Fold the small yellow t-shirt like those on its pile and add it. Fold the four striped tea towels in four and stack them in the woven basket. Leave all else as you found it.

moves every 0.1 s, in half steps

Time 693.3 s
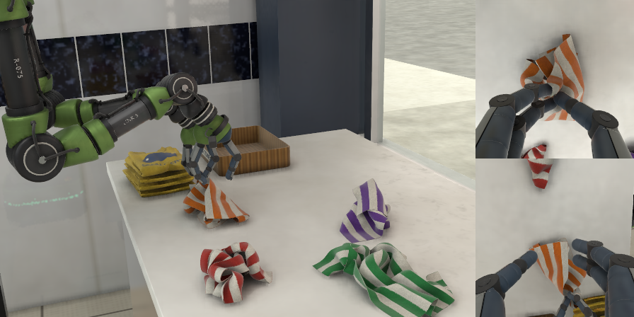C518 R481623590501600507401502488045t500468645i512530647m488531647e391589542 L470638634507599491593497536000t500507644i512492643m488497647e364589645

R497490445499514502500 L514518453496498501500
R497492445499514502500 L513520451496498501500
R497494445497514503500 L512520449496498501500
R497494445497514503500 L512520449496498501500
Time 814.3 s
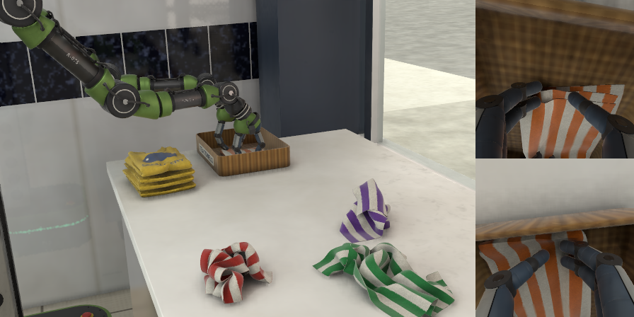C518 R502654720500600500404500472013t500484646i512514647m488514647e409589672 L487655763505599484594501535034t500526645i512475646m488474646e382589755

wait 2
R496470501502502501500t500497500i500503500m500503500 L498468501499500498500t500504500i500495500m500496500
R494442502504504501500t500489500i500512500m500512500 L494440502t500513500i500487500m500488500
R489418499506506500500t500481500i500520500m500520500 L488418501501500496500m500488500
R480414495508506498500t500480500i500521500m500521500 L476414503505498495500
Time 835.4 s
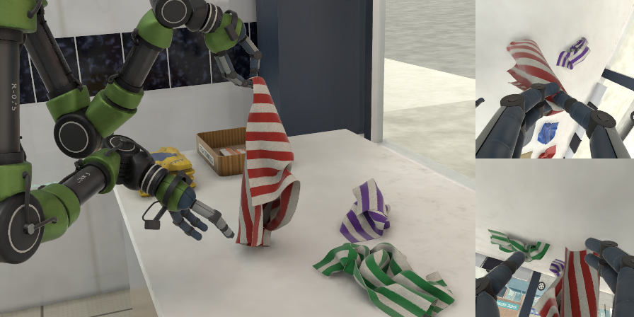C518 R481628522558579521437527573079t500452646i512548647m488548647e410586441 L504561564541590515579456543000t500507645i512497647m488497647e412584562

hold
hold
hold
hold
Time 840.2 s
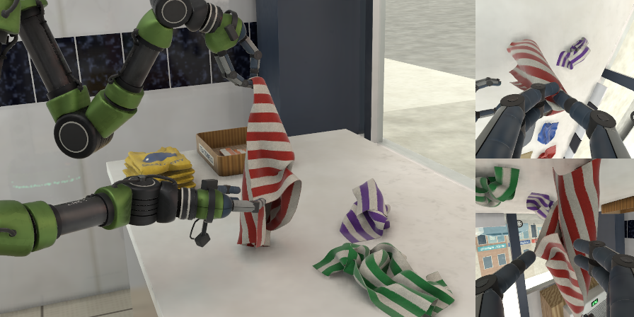C518 R499616532563524574424500565049t500466645i512533646m488533646e395582439 L504561564541590515579456543000t500507645i512497647m488497647e412584562

hold
hold
hold
R501498502497492503500
R501498504493484504500t500504500i500497500m500497500
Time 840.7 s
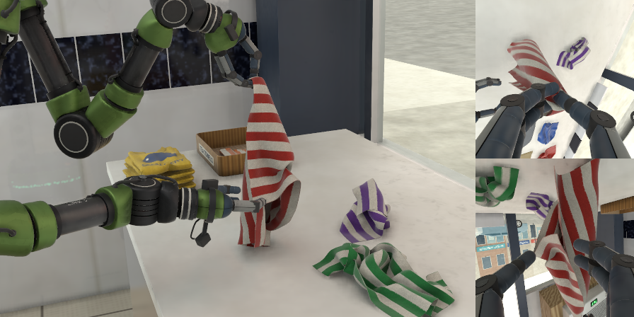C518 R499616532561525575423500564049t500466645i512532646m488533646e395582439 L504561564541590515579456543000t500507645i512497647m488497647e412584562

R504498505491478507500t500502500i500498500m500498500
R502496508490476507500t500505500i500496500m500496500
R504496507490476507500t500500501i500500501m500500501
R505496509489476505500t500499500
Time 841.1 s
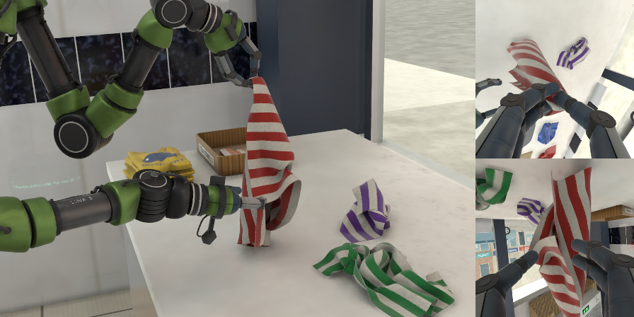C518 R500616533550532580415500553044t500469646i512530647m488530647e392583443 L504561564541590515579456543000t500507645i512497647m488497647e412584562

R504496507489474505500t500499500i500501500m500501500
R505494509489476505500
R506496513491478505500
R507500519492482502500
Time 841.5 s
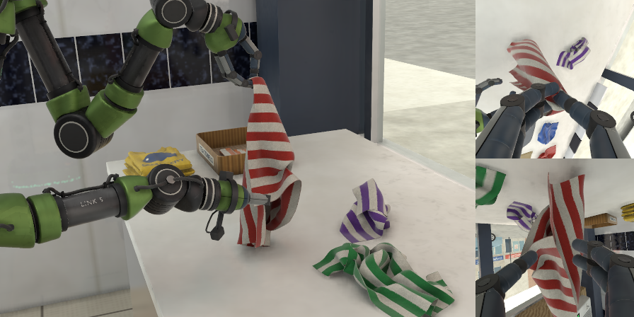C518 R501616535539538584409500542045t500468645i512531647m488531647e391584447 L504561564541590515579456543000t500507645i512497647m488497647e412584562

R511506524
R513512530498494501500
R514514534
R514514534
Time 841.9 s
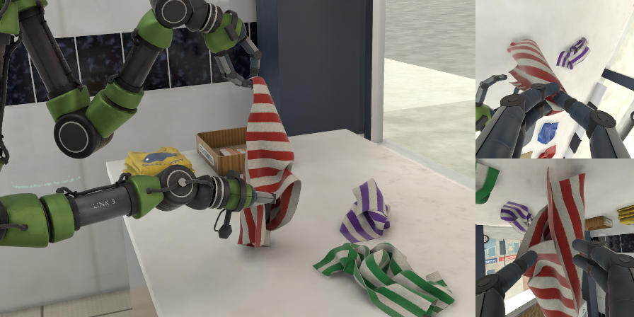C518 R503618539536539585408500539045t500468645i512531647m488531647e395585450 L504561564541590515579456543000t500507645i512497647m488497647e412584562

R509510524
hold
hold
hold
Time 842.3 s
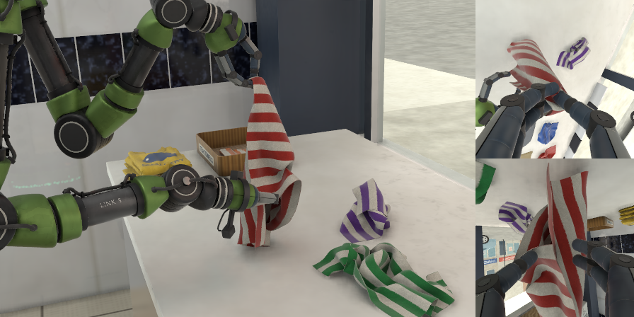C518 R504619542536539585408500539045t500468645i512531647m488531647e398586451 L504561564541590515579456543000t500507645i512497647m488497647e412584562

hold
hold
hold
hold
hold
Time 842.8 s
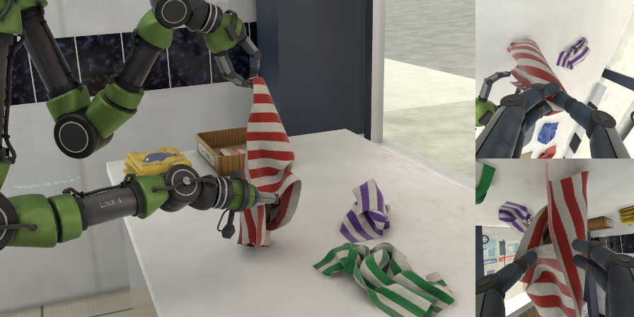C518 R504619542536539585408500539045t500468645i512531647m488531647e398586451 L504561564541590515579456543000t500507645i512497647m488497647e412584562

hold
R498500501t500502500i500498500m500498500
R500500500t500505500i500495500m500495500
hold
R502500499t500505500i500495500m500495500
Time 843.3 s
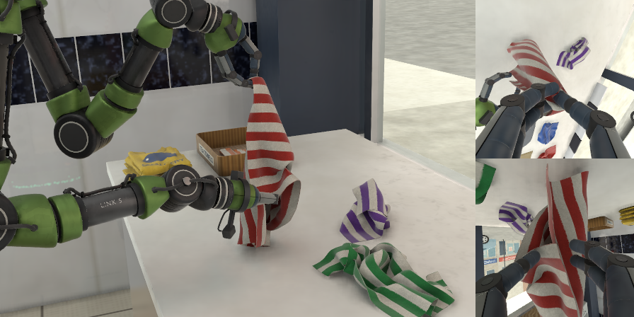C518 R504619542536539585408500539037t500473645i512527647m488527647e398586451 L504561564541590515579456543000t500507645i512497647m488497647e412584562

R501500498t500505500i500495500m500495500
R503500497t500505500i500495500m500495500
R503498497t500505500i500495500m500495500
R504498499t500505500i500495500m500495500
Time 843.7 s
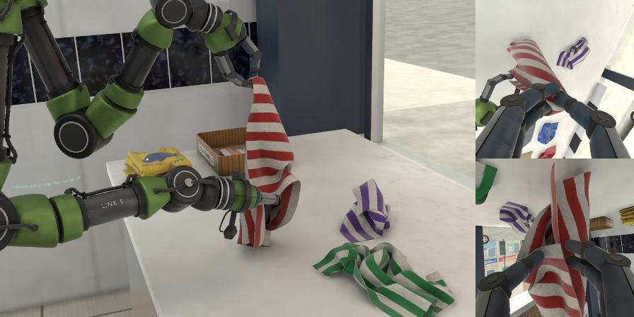C518 R505619541536539585408500539026t500478645i512521647m488521647e398586452 L504561564541590515579456543000t500507645i512497647m488497647e412584562

R504498499t500505500i500495500m500495500
Rt500505500i500495500m500495500
R503500497t500505500i500495500m500495500
Rt500505500i500495500m500495500
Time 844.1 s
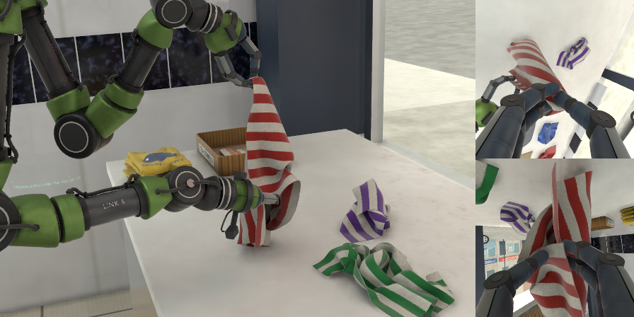C518 R506619541536539585408500539014t500484645i512516647m488516647e399586452 L504561564541590515579456543000t500507645i512497647m488497647e412584562

R503498497t500505500i500495500m500495500
Rt500505500i500495500m500495500
R503498497t500505500i500495500m500495500
Rt500505500i500495500m500495500
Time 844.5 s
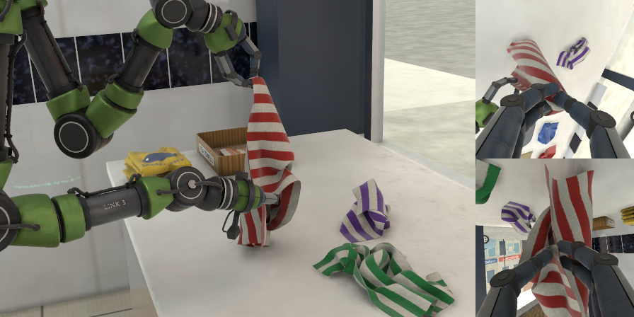C518 R507619541536539585408500539003t500490646i512510647m488510647e399586453 L504561564541590515579456543000t500507645i512497647m488497647e412584562

R502500499t500505500i500495500m500495500
Rt500505500i500495500m500495500
Rt500505500i500495500m500495500
Rt500506499i500494499m500494499
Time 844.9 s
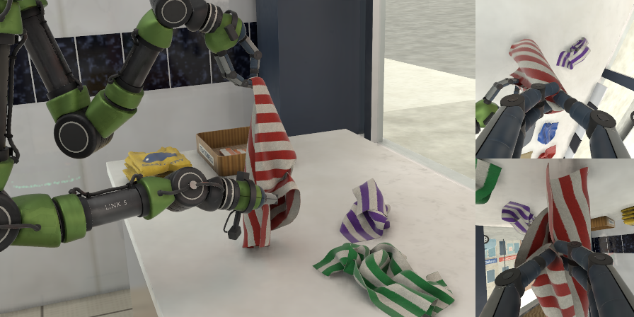C518 R507619541536539585408500539000t500493647i512507648m488507648e399587453 L504561564541590515579456543000t500507645i512497647m488497647e412584562

Rt500503499i500493499m500493499
Rt500512495i500490496m500491496
Rt500521489i500483492m500484492
Rt500529483i500478488m500479488
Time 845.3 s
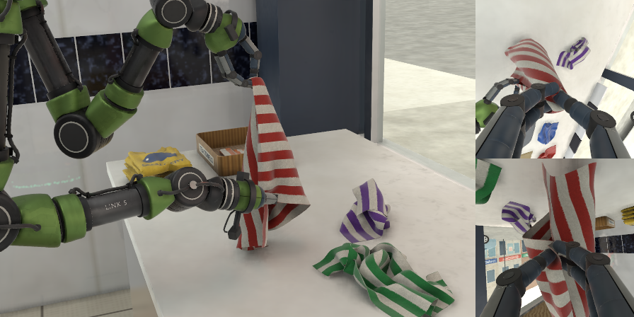C518 R507619541536539585408500539000t500493647i512505648m488506648e399587453 L504561564541590515579456543000t500507645i512497647m488497647e412584562

hold
hold
Rt500526484
hold
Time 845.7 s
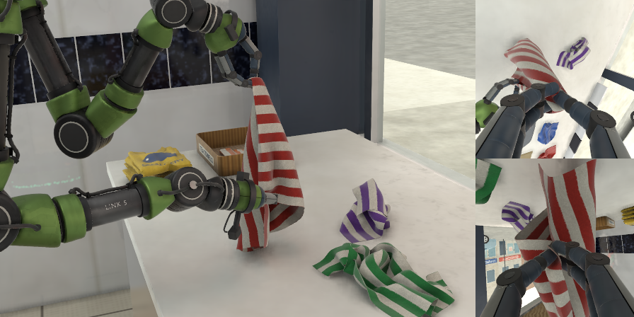C518 R507619541536539585408500539000t500494646i512505647m488505647e399587453 L504561564541590515579456543000t500507645i512497647m488497647e412584562

R498498499
R498492494492502502500 L494502502
R496480487485502506500 L491508507
R496470480476504509500 L488514510
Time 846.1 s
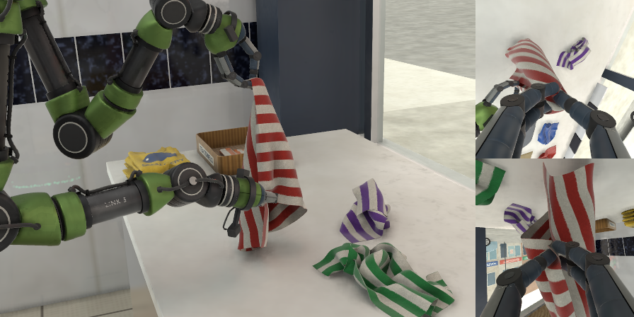C518 R507618539536543583408500540000t500494646i512505647m488505647e399587453 L503562565541590515579456543000t500507645i512497647m488497647e412584562

R495464476472504512500 L486520510
R495462474470504513500 L484522511498498501500
R495462474468504513500 L485522513
R493462477469502509500 L485522513
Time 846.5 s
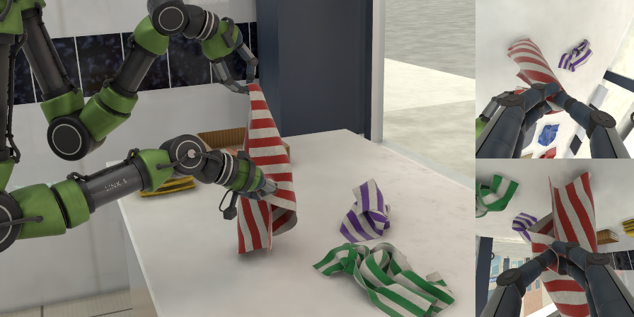C518 R507613535534558574409500542000t500494646i512505647m488505647e399587453 L501565566541590515579457544000t500507645i512497647m488497647e408586564

R495464483470498504500 L485522513498498499500
R499464488470494498500 L485524513497498497500
R500464492471492492500 L485524515497498497500
R501464496471490487500i500480489 L485526515497498497500
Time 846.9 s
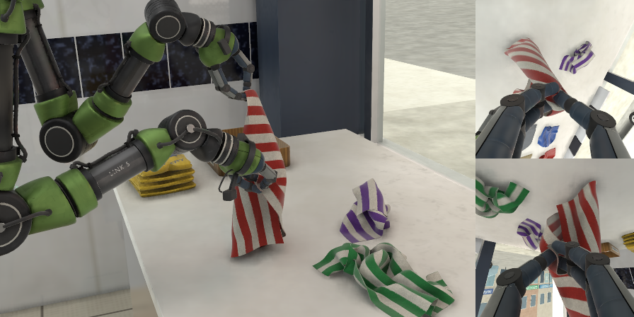C518 R507608533533569565408508539000t500494646i512505647m488505647e402587455 L500569569542590514578457545000t500507645i512497647m488497647e403587565

R501464496473488485500 L485526515495498497500
R501464498473488485500 L485526513495496495500
R503462497473488485500 L485526513495496495500
R501464498471488485500 L485526513
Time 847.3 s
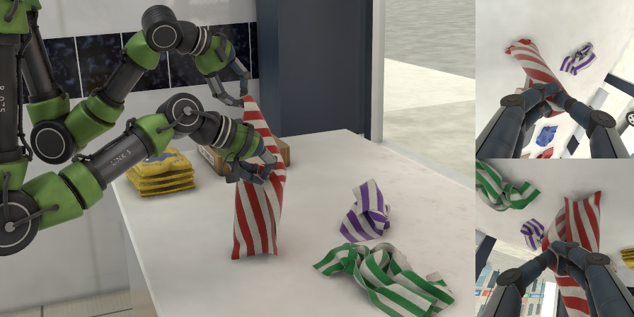C518 R507603532535575556407521531000t500495646i512504647m488505647e405588456 L498573571544589512576456548000t500507645i512497647m488497647e397588567

R501464498472488483500 L485526515495498497500
R501464496472488483500 L485526515495498497500
R501464498472488483500 L485526515495496495500
R501464498473488485500 L485526515
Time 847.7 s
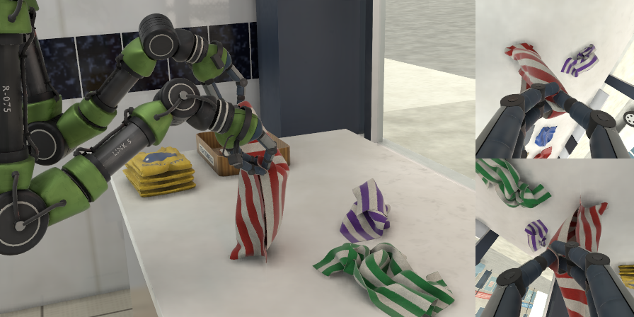C518 R508597531539579547408533521000t500495646i512504647m488505647e407588457 L496578573545589511575456550000t500507645i512497647m488497647e391589569

R501466496473488485500 L485526513495496495500
R501464496473488485500 L485526513
R501464496473490485500 L485526513495496495500
R501470498478492488500 L488520510
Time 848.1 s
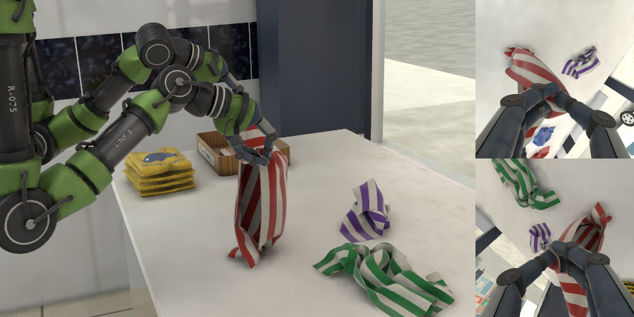C518 R508592531543582537410542510000t500495646i512504647m488505647e410589458 L494582575546588509573456552000t500507645i512497647m488497647e386589570

R499482498485494492500 L491514507
hold
hold
hold
hold
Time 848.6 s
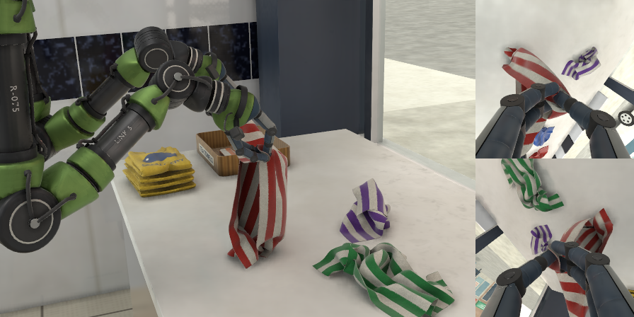C518 R509591530544583534411545506000t500495646i512504647m488505647e411589459 L494583575547588509572456553000t500507645i512497647m488497647e383589570

hold
hold
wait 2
R499478511494496500500 L494512502495496495500
R500458523487494499500 L488526503488492493500
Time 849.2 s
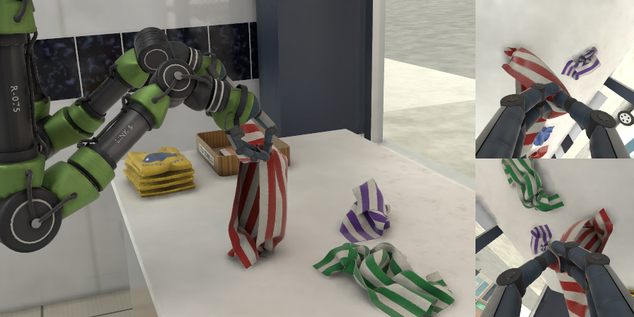C518 R509589531544583534411545504000t500495646i512504647m488505647e411589459 L493584575548588508572456554000t500507645i512497647m488497647e383589570

R502442535483490499500 L485540504483490490500
R503436539481490497500 L483544505482488488500
R503434539481488497500 L481546505482488486500
R503434539481488497500 L481546505482488486500
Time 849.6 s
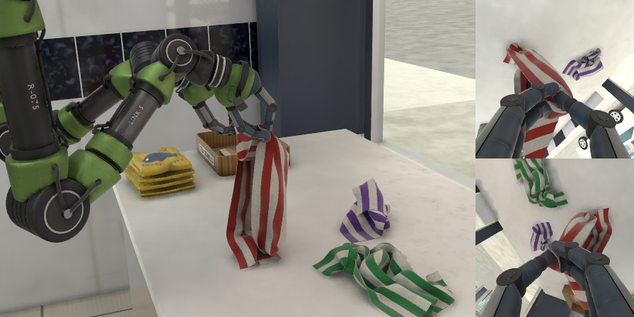C518 R509580537543586527411546495000t500495646i512503647m488505647e420589468 L491591576553585503565457563000t500507645i512497647m488497647e375589571

R502436537481488499500 L482546503480488487500
R501442533483490499500 L485544500478488490500
R500452529485492500500 L489540497474488491500
R500462521489494499500 L495534495471488494500
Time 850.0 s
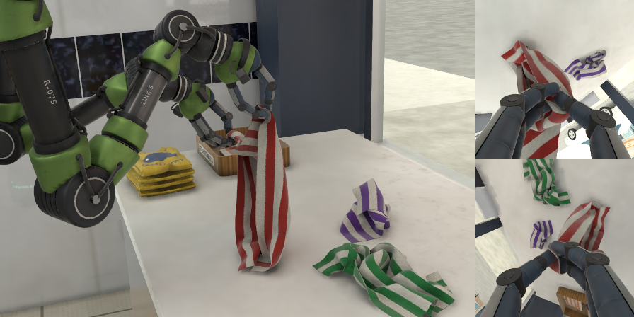C518 R510571542542588522412546486000t500495646i512503646m488505647e428588478 L489598576557582496559462572000t500507645i512497647m488497647e367588571

R499470517492494500500 L496532493469488494500
R498472515494496500500 L497530490469488494500
R496474516494496500500 L497530488469490494500
R496474516494496500500 L497530490469490494500
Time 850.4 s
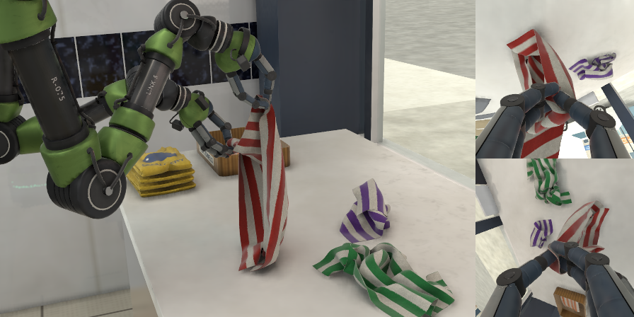C518 R510567545542589519412545482000t500495646i512503646m488505647e432587483 L489603575560579486553473580000t500507645i512497647m488497647e364588571

R496476516494496500500 L499530490467490493500
R498476515494496500500 L499530490467488493500
R498476515494496500500 L499532490467488495500
R498476515494496500500 L497530490467488495500
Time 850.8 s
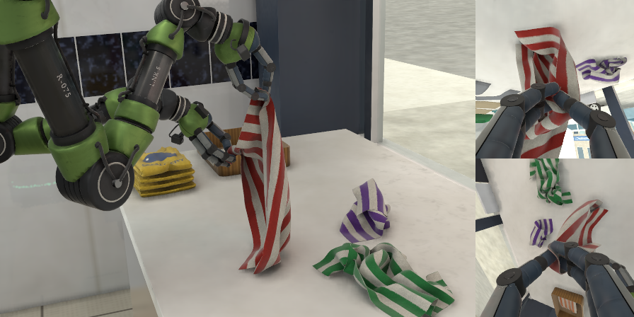C518 R510564547542589517413544479000t500495646i512503646m488505647e435586487 L490607573564573476548486587000t500506645i512497647m488497647e361587570

R498476515494496500500 L497530490467490495500
R498476515494496500500 L498528492469490494500
R497482511 L498520494478492496500
R497488505 L498512494
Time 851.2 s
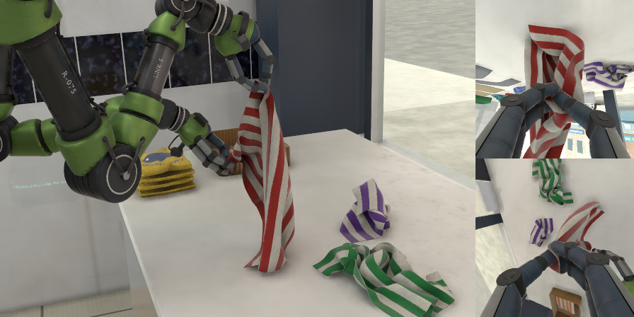C518 R510561550541590515413544476000t500495646i512503646m488505647e438584492 L490611572567567469543499590000t500506645i512497647m488497647e359587569

hold
hold
hold
hold
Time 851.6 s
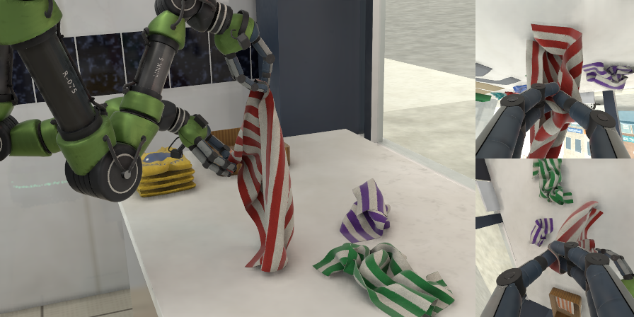C518 R510560550541590515413544476000t500495646i512503646m488505647e438584492 L490612572567567469542500591000t500506645i512497647m488497647e359587569

hold
hold
L499500498
R499498496
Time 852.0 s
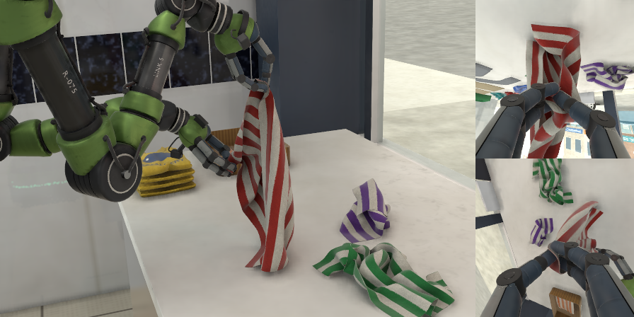C518 R510560550541590515413544476000t500495646i512503646m488505647e438584492 L490612572567567469542500591000t500506645i512497647m488497647e359587569

hold
hold
hold
R498498499
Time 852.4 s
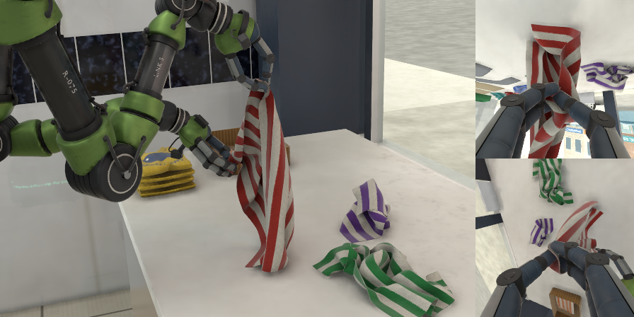C518 R510560549541590515413544476000t500495646i512503646m488505647e438584492 L490612572567567469542500591000t500506645i512497647m488497647e359587569

hold
hold
Lt500479488i500516491m500517491
Lt500499497i500496499m500497499
Lt500528502i500471502m500471502
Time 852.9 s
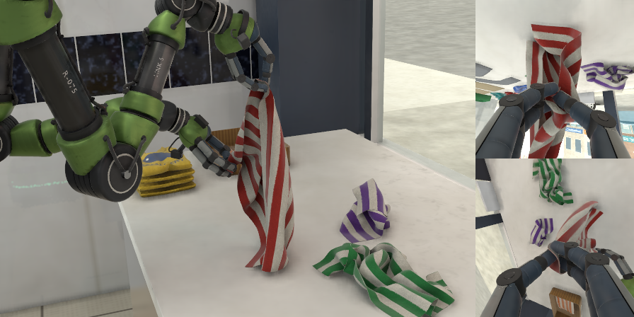C518 R510560549541590515413544476000t500495646i512503646m488505647e438584492 L490612572567567469542500591000t500507644i512495646m488496646e359587569

Lt500542501i500457501m500457501
Lt500542500i500459499m500458499
Lt500523498i500475498m500475498
Lt500508499i500490498
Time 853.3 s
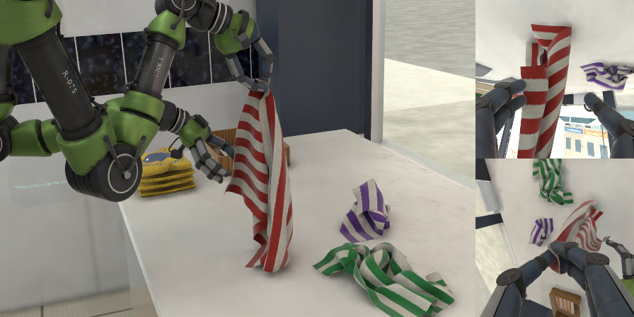C518 R510560549541590515413544476000t500495646i512503646m488505647e438584492 L490612572567567469542500591078t500549645i512453647m488453647e359587569

hold
hold
hold
hold
